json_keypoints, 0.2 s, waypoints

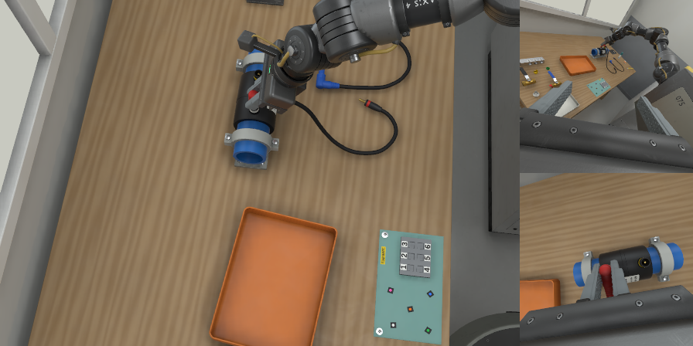R 392 -800 145, 40 -25 -88, -54 -84 -1, 17. L 393 49 423, -8 -93 -36, -96 -3 29, 110. Camera 604 -305 1172, -14 -33 -93, -90 44 -2
{"right": {"points": [343.5, -770.1, 250.0, 401.9, -785.1, 144.7, 382.1, -815.8, 144.4]}, "left": {"points": [402.7, 161.1, 465.8, 331.4, 47.2, 442.0, 455.5, 51.6, 403.8]}}

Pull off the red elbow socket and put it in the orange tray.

{"right": {"points": [342.2, -769.0, 286.2, 396.4, -792.4, 181.2, 385.3, -809.3, 181.2]}, "left": {"points": [400.6, 164.1, 465.6, 329.4, 50.1, 442.0, 453.6, 54.5, 404.1]}}
